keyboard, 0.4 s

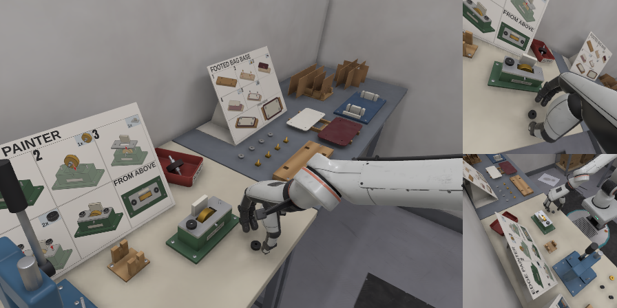R 115 601 577, 0 100 0, -43 0 90, 54, tips 21 29 176, 34 104 178, 9 104 177, -14 57 94, -30 55 84. Camera 643, 4 54 84, 100 -8 0

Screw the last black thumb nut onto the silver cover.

> a1 f19 s2 x13 thumb 0 5 0 index 0 -7 0 middle 0 -6 0
